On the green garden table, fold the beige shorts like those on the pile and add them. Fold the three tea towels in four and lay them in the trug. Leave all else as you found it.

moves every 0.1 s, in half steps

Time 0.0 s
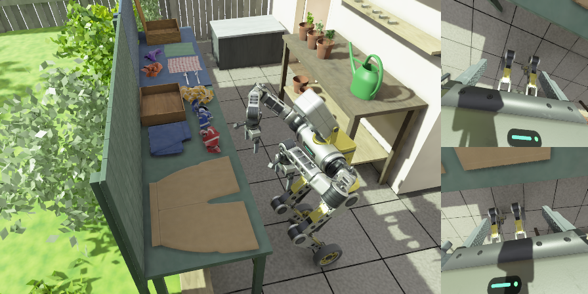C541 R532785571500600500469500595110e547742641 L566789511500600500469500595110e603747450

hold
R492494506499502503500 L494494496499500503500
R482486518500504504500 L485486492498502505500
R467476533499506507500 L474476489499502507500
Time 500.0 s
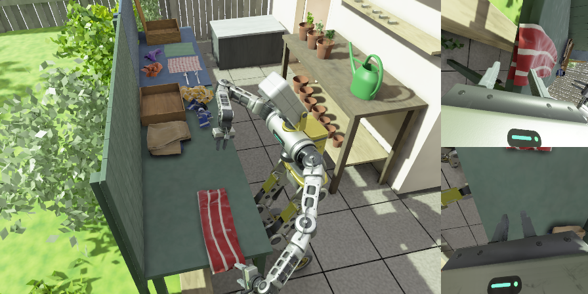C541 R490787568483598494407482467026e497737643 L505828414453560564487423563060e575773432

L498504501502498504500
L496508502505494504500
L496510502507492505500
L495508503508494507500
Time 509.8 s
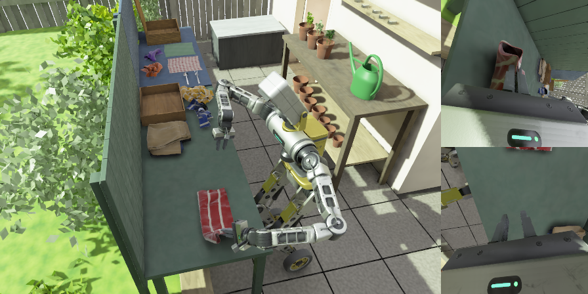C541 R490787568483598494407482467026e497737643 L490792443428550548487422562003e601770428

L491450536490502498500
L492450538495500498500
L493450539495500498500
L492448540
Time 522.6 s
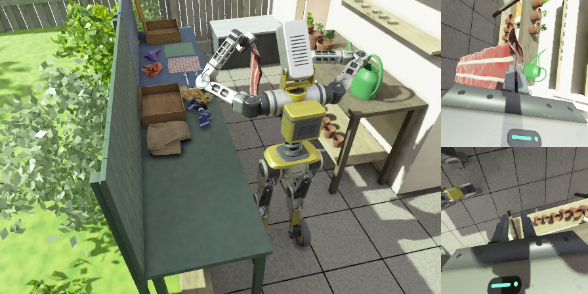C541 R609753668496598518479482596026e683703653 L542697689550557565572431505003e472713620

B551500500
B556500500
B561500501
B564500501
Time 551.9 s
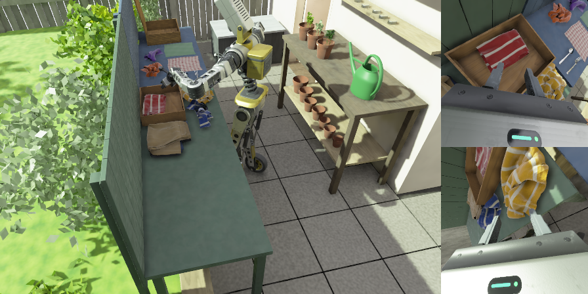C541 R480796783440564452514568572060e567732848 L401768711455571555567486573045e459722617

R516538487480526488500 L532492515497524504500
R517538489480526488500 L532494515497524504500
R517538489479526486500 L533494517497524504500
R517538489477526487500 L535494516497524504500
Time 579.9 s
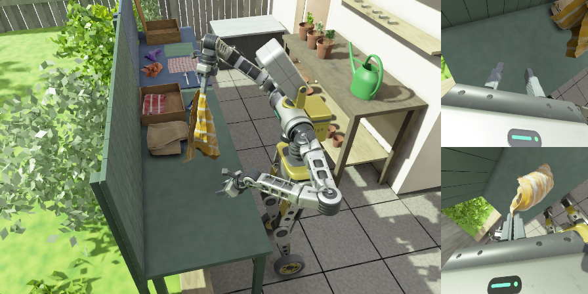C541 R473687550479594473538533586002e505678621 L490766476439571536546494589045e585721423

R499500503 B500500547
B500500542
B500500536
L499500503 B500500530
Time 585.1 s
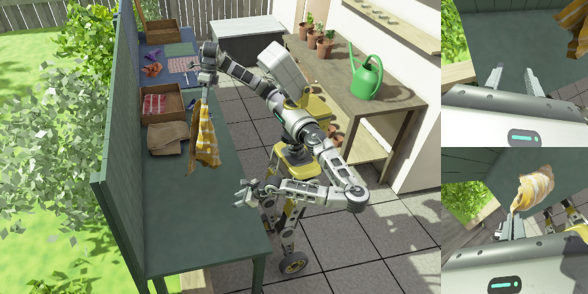C541 R475687531484594470523533591002e494678606 L504766462434571526530494595045e609721425

hold
hold
hold
hold
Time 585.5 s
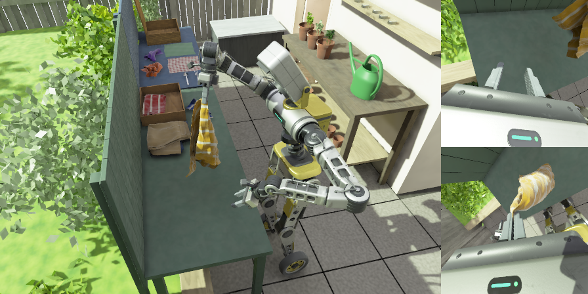C541 R475687531484594470523533592002e494678606 L504766462434571526530494595045e609721425

hold
hold
hold
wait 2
R498500501501494502500 L501502502
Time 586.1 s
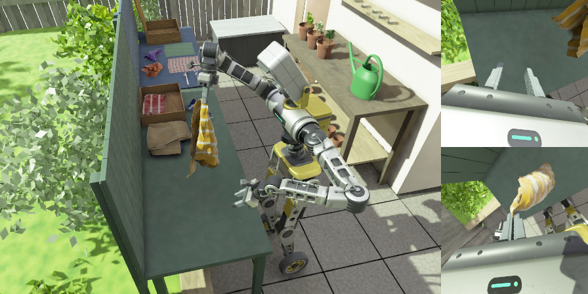C541 R475687531484594470522533592002e494678606 L504766462434571525530494595045e609721425

R497500499502490504500 L503502505499500503500
R495500498505484504500 L503504510500500504500
R493502499505478506500e504496498 L504504512501500506500
R493502499505476506500e506490504 L505504513501500506500
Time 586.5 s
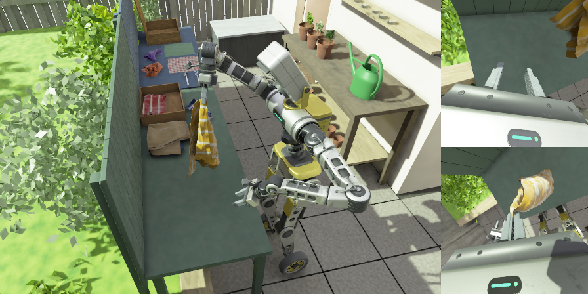C541 R474688531484594471509531595002e494678605 L505767464432568526530495595045e610721425

R493500499504476507500 L505504513501502506500
R493500499504476507500 L505506513501500506500
R491502500505478506500 L503506514501500506500
R493502499505478506500 L503506514501500506500
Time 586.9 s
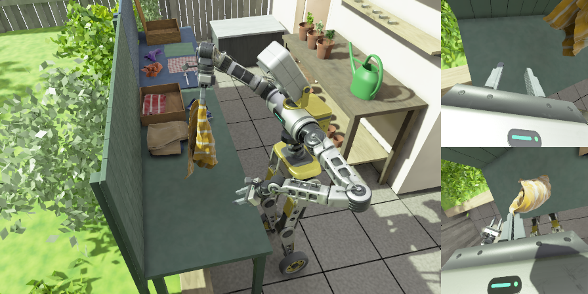C541 R472688531485595471491528596002e495677604 L506768467429565526531496595045e611721426

R495502498505476506500 L503506514500500504500
R493500499505476506500 L504506516498502505500
R492500497505476506500 L501506515499502507500
R492502497504476507500 L501506515501500506500
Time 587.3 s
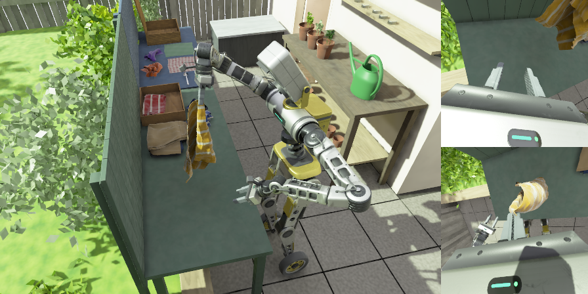C541 R471688531486595472473523593002e494678603 L506769470426562526532497595045e611721426

R493502499504476507500 L504506516501500506500
R494500501505478506500 L502504517501500506500
R495500498505478506500 L501506515501500506500
R494502496505476506500e504496495 L501506515501500506500
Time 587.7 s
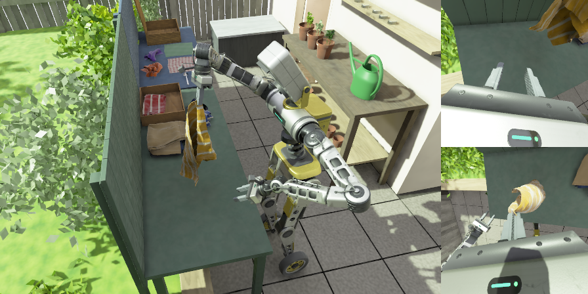C541 R469688530486595473456518588002e494678601 L507770474423558527532498595045e611721426

R493502499505476506500 L502506517500500504500
R496500500504476507500e508488503 L500506518500502504500
R495502498504476507500 L500506518501502506500
R493502499505478506500 L501506515499500507500
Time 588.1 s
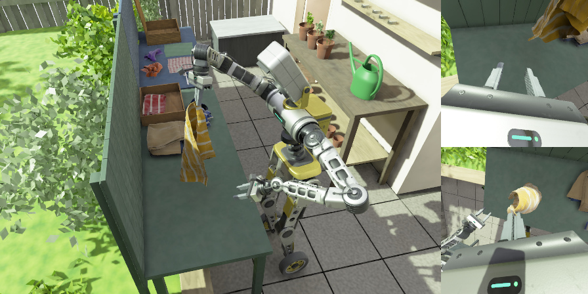C541 R468689530486595474440513579002e495677601 L507771478421555528532499595045e610723426

R495502498505476506500 L499506516499500507500
R494500496504476507500 L499508516501500506500
R493502499504476507500 L498506519503500505500
R493502499505476506500 L498506519503500505500
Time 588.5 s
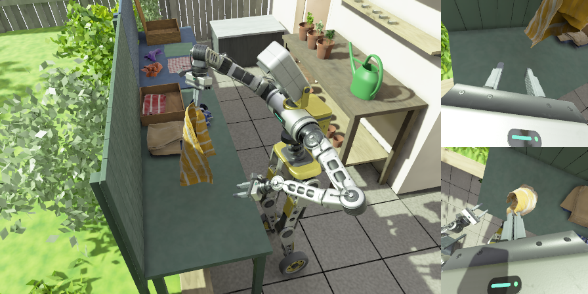C541 R467689530486596475427507568002e495677600 L507773481419551528532500595045e608725425

R495502498505476504500 L498506519501498506500
R496500497503478505500 L500506518501498506500
R495500498504478507500 L498506519503500505500
R495502498505476506500 L498508519503500505500
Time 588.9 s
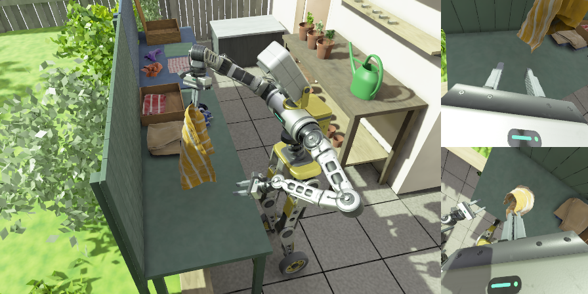C541 R466689529486596475416502554002e494678598 L506774485416547528532500595045e606728425

R494502496505476504500 L498508519503498505500
R494502496503476505500e503496496 L497506520501498506500
R495502498503476505500 L497506520501500506500
R496500500504476507500 L497508520503500505500
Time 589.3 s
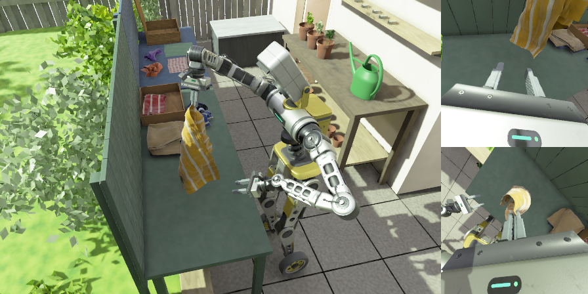C541 R464690529487596475408497538002e495678597 L506776490414543528531500595045e603733425

R495502498505476506500 L497508520503500505500
R495502498505476506500 L498508521501498506500
R496502497503476505500 L498508521501498506500
R496500497503476505500 L496506522503500505500
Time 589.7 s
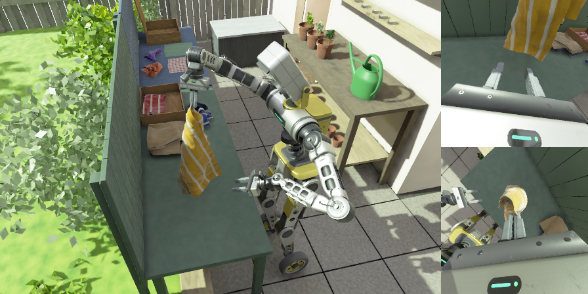C541 R463690528487596476402492521002e494678596 L505778494412538528530500595045e600739426

R495502498505476504500 L495508521503500505500
R495502496505476506500 L496510522501498506500e482524505
R494502496504478507500 L496508522501498506500e481524507
R495502498503476505500 L496506522503500505500
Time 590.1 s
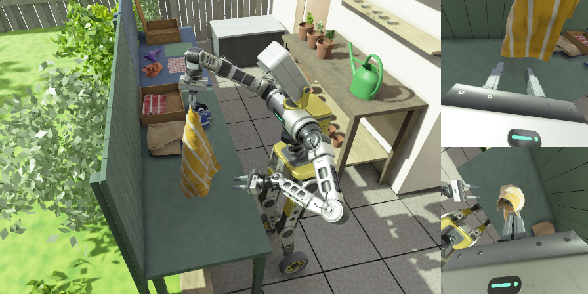C541 R462691528487596477401487503002e494679594 L504779499410534528529500596045e597744428

R497502499503476505500 L496508522503500505500
R499500498503482505500 L496506518
R499500498502488504500 L497504513502500504500
R497500499503492501500 L499504507
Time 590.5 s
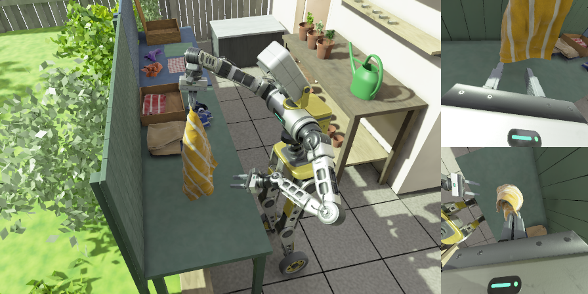C541 R462691528487597477402485491002e494679594 L503781502409531528529500596045e595749430

hold
R500500500
hold
hold
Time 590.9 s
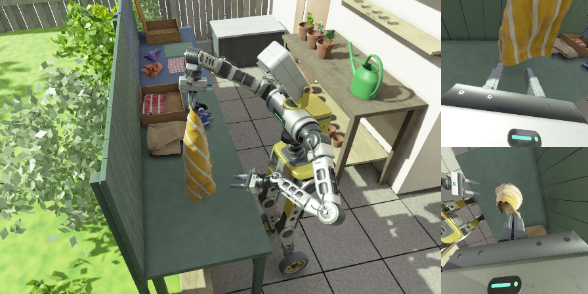C541 R462691528488597478402485490002e494679593 L503781503409531528529500596045e595749430

hold
hold
hold
hold
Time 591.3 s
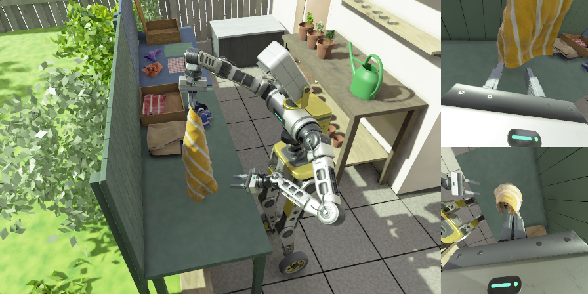C541 R462691528488597478402485490002e494679593 L503781503409531528529500596045e595749430

hold
hold
hold
hold
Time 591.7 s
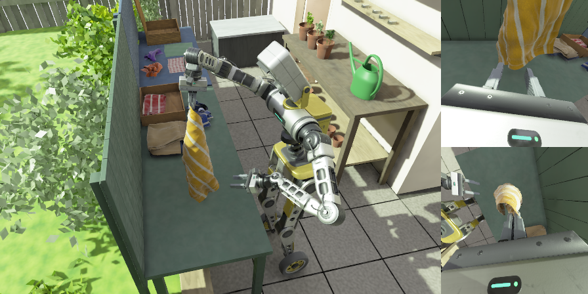C541 R462691528488597478402485490002e494679593 L503781503409531528529500596045e595749430

hold
hold
hold
hold
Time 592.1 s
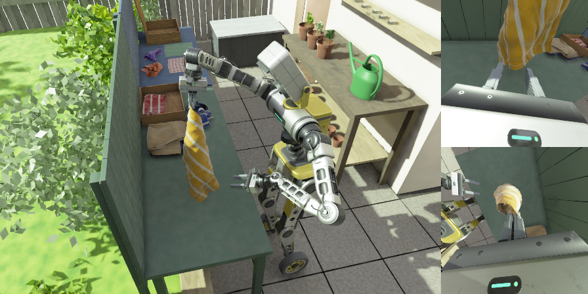C541 R462691528488597478402485490002e494679593 L503781503409531528529500596045e595749430

hold
hold
hold
hold
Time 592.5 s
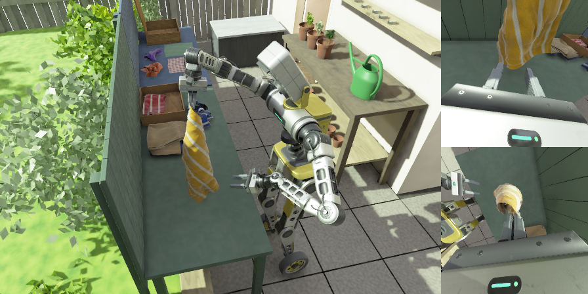C541 R462691528488597478402485490002e494679593 L503781503409531528529500596045e595749430

hold
hold
hold
hold
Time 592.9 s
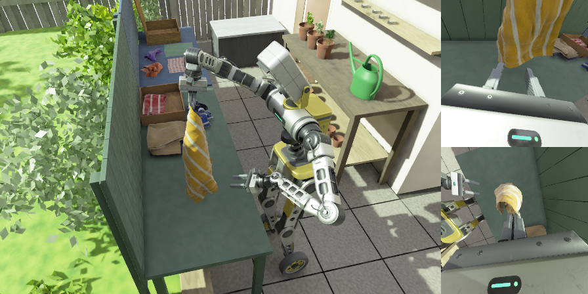C541 R462691528488597478402485490002e494679593 L503781503409531528529500596045e595749430

hold
hold
hold
hold
